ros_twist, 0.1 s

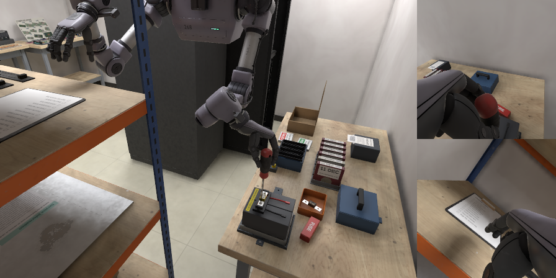R 536 -224 543, 26 -1 -97, 97 5 26, 96, tips 15 -12 123, 26 105 124, 5 106 125, -16 106 122, -40 102 103. L 485 386 282, 35 30 -89, 66 -75 0, 25, tips 15 -26 124, 22 -66 125, 5 -65 125, -12 -43 56, -28 -41 51. Base. Camera 1144 476 755, -79 -33 -52, -39 92 0

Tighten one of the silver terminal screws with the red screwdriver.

right_twist: {linear: {x: 0.000, y: 0.000, z: 0.000}, angular: {x: 0.00, y: 0.00, z: 0.00}}
right_gripper: {position: 0.096}
right_thumb: {thumb_x: 0.000, thumb_y: 0.000, thumb_z: 0.000}
right_index: {index_x: 0.000, index_y: 0.000, index_z: 0.000}
right_middle: {middle_x: 0.000, middle_y: 0.000, middle_z: 0.000}
right_ring: {ring_x: 0.000, ring_y: 0.000, ring_z: 0.000}
right_little: {little_x: 0.000, little_y: 0.000, little_z: 0.000}
left_twist: {linear: {x: 0.000, y: 0.000, z: -0.033}, angular: {x: 0.00, y: 0.00, z: 0.00}}
left_gripper: {position: 0.010}
left_thumb: {thumb_x: 0.000, thumb_y: 0.000, thumb_z: 0.000}
left_index: {index_x: 0.000, index_y: 0.000, index_z: 0.000}
left_middle: {middle_x: 0.000, middle_y: 0.000, middle_z: 0.000}
left_ring: {ring_x: 0.000, ring_y: 0.000, ring_z: 0.000}
left_little: {little_x: 0.000, little_y: 0.000, little_z: 0.000}
cmd_vel: {linear: {x: 0.000, y: 0.000}, angular: {z: 0.00}}
